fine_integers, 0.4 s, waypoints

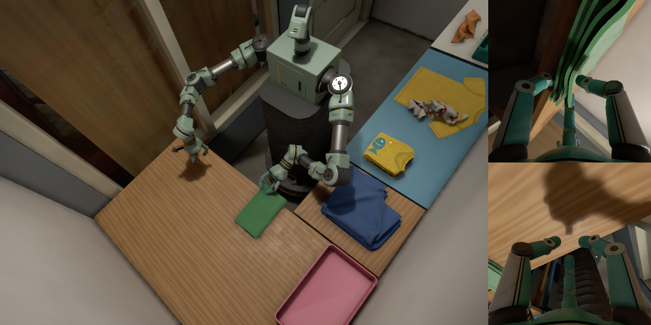R 592 -217 906, 0 0 -100, -87 -49 0, 33, tips 0 -24 147, 21 12 147, -21 12 147. L 498 140 803, 88 -10 -47, 33 83 44, 28, tips 0 19 147, 20 -12 147, -20 -12 146. Base. Camera 832 604 2204, -24 -41 -88, -67 73 -16
59242,-21671,90591,-27079,15844,19,3263,0,-2420,14666,2116,1245,14667,-2112,1181,14682,49798,14024,80317,6467,19697,2567,2810,0,1936,14661,2031,-1175,14673,-2003,-1194,14646,0,0,0

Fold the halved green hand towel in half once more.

59236,-21672,90594,-27075,15842,7,3229,0,-2487,14680,2131,1238,14660,-2091,1174,14676,49489,14109,79840,6468,19696,2557,457,0,1142,14687,1306,-721,14693,-1352,-785,14661,-19,1,0
